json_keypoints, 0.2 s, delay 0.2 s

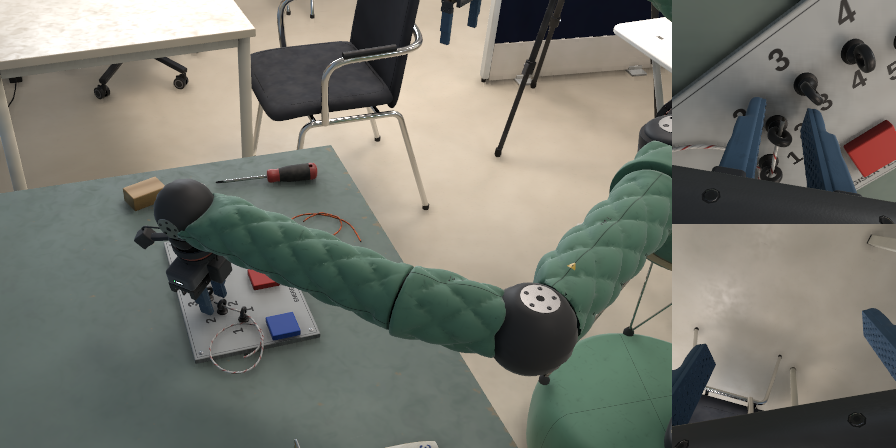R 641 12 990, 0 0 -100, 0 100 0, 110. L 579 870 831, 2 -21 -98, 15 -97 21, 28. Camera -137 1547 1724, 46 -65 -60, -80 -60 4
{"right": {"points": [641.8, 12.7, 1110.0, 641.5, -52.7, 990.2, 641.5, 77.3, 989.8]}, "left": {"points": [577.4, 894.9, 948.8, 583.1, 846.7, 836.5, 575.7, 893.0, 826.5]}}

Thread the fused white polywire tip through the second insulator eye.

{"right": {"points": [641.1, 11.8, 1110.4, 640.9, -53.3, 990.5, 641.0, 76.7, 990.3]}, "left": {"points": [577.8, 894.9, 948.6, 582.6, 853.2, 834.8, 577.2, 887.0, 827.6]}}
